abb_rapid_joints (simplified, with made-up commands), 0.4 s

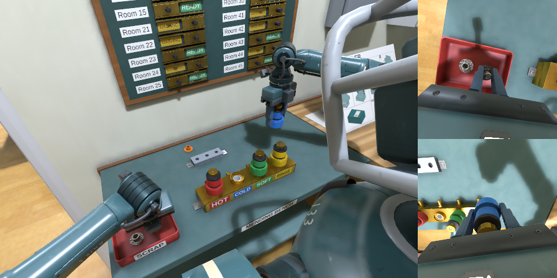R joints 105 36 -90 83 -78 100 -145, 513 -187 158, -1 1 -100, 23 -97 -2, 53. L joints 94 77 -93 137 -109 80 -114, 384 279 52, 37 2 -93, 6 -100 0, 18. Torso joints 265. Base. Camera 7 243 552, 76 -28 -59, -39 -92 -7
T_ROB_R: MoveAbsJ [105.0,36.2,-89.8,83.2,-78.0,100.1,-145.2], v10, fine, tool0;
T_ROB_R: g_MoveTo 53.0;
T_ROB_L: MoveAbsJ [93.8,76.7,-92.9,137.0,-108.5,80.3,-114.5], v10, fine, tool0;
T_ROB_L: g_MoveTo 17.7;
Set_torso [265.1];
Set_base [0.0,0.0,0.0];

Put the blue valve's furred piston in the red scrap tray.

T_ROB_R: MoveAbsJ [105.0,36.2,-89.7,83.2,-78.0,100.2,-145.1], v10, fine, tool0;
T_ROB_R: g_MoveTo 45.2;
T_ROB_L: MoveAbsJ [89.9,76.8,-95.1,137.1,-113.9,77.0,-113.2], v80, fine, tool0;
T_ROB_L: g_MoveTo 0.0;
Set_base [-0.1,0.0,0.0];
